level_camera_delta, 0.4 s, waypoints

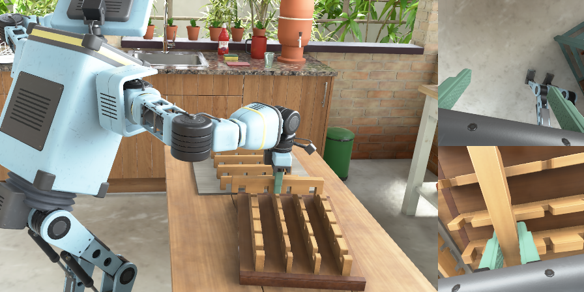R 196 592 1184, 0 100 1, 4 1 -100, 20. L -539 465 1981, 0 100 0, 77 0 -63, 110. Base. Camera 706, 2 37 93, 100 -5 0

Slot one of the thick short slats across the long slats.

R522499350499504500480 L500500500500500500500
